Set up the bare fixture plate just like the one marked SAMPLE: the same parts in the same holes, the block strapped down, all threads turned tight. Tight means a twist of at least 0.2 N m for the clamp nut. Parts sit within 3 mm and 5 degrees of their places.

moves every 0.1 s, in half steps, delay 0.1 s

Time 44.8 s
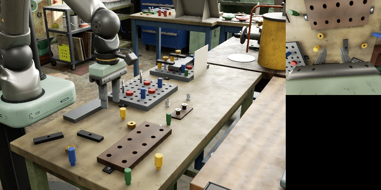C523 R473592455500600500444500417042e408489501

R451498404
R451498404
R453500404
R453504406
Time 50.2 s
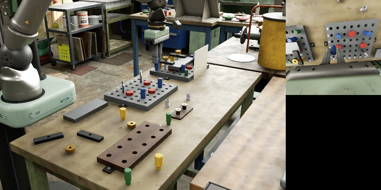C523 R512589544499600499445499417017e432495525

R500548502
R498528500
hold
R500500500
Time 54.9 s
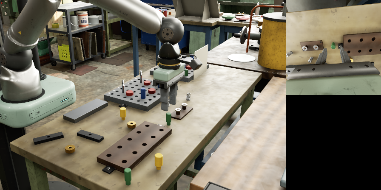C523 R518600467500600500444500417040e437509493

R502542500
R502532500
R500518500
hold
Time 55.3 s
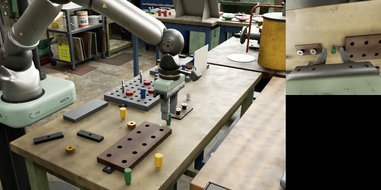C523 R518608467500600500444500417040e439512492

hold
R500500500500500500460
hold
hold
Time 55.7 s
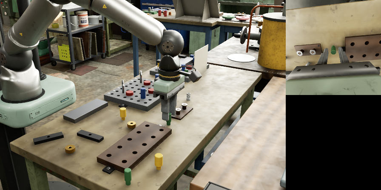C523 R518608467500600500444500417017e439512492

hold
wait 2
R498478504
R492456512
R477446537
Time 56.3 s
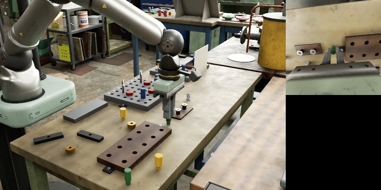C523 R518607468500600500444500417015e439511492

R462450561
R453456578
R451464582
R451470584
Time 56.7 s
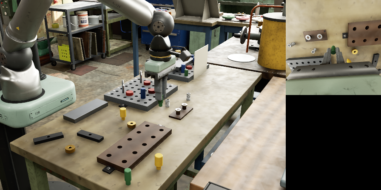C523 R510596480500600500444500417015e430500500

R451478582
R464508559
R479538535
R493552514
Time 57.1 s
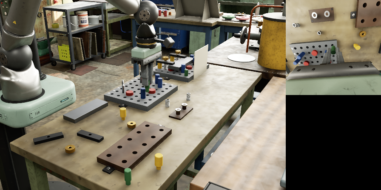C523 R501592497500600500444500417015e422492510

R498546504
R500526500
R500508500
hold
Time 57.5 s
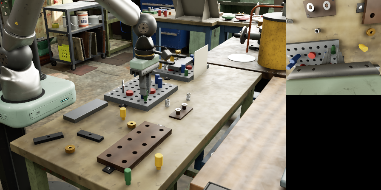C523 R500602498500600500444500417015e425494509

hold
R500502500
R500506500
R500510500
R500512500
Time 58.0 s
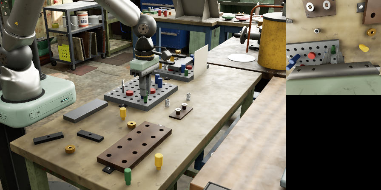C523 R500602499500600500444500417015e425494508

R500518500
R500522500
R500514500
R500504500
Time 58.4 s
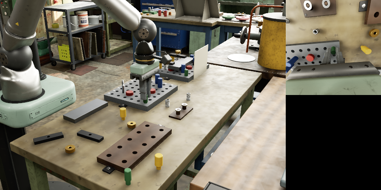C523 R500606499500600500444500417015e427495508

hold
hold
R500502500500500500517
hold
hold
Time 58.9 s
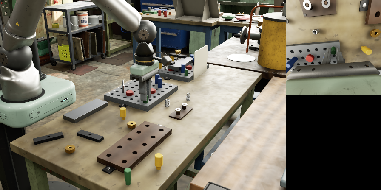C523 R500606499500600500444500417015e427495508

hold
R500488500
R500466498
R497450482
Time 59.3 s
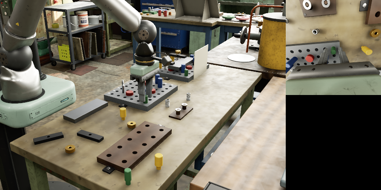C523 R500606499500600500444500417032e427495508

R494446454
R493458426
R493480408
R492496400500500500508e496512456
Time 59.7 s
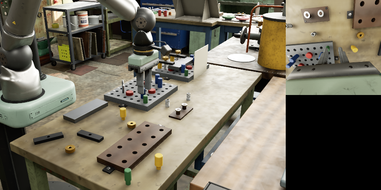C523 R499595489500600500444500417032e422493507

R490500396
R490500396
R490500398
R490500398
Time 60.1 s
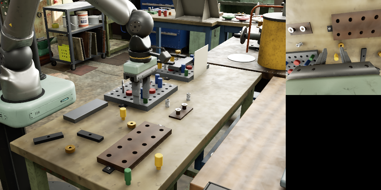C523 R496595467500600500444500417040e421496497

R490500398
R490500398
R490500398
R490500396
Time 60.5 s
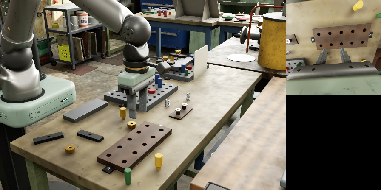C523 R494594444500600500444500417040e422502487

R490500396
R490500398
R490498398
R490502398
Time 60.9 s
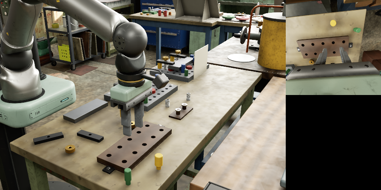C523 R491594421500600500444500417040e424511476

R490506402
R493514422
R496528452
R499528478
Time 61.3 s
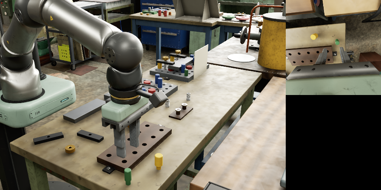C523 R488596401500600501444501417040e427525466

R500514492
hold
hold
hold
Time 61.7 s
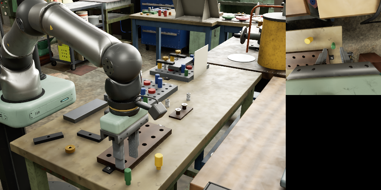C523 R488599398500600500444500417040e427529464

hold
hold
R502500502
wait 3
R500520500
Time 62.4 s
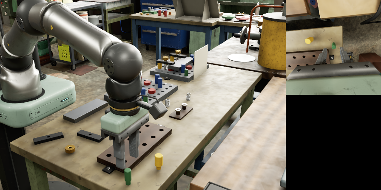C523 R488599398500600500444500417040e427529464

R500540500
R498542498
R498532498
R500520500
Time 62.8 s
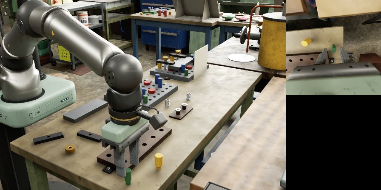C523 R488606398500600500444500417040e428530463

hold
hold
R500498500500500500460
hold
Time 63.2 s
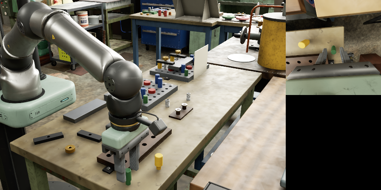C523 R488608398500600500444500417040e428531463

hold
hold
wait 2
R500476502
R498452512
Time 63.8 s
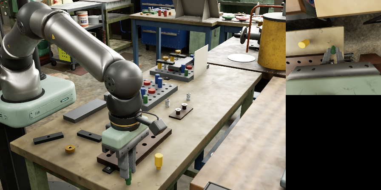C523 R488608398500600500444500417015e428531463

R498446544e479444525
R495458578
R492470598
R492482608
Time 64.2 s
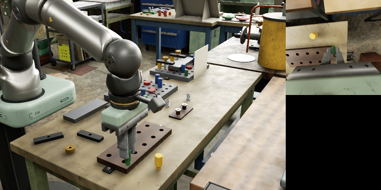C523 R488598407500600500444500417015e424519468

R494488608
R494488608
R492488608
R492488608
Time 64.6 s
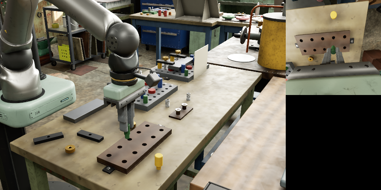C523 R487595431500600500444500417015e419504482

R492488608
R492488606
R492488608
R492488608
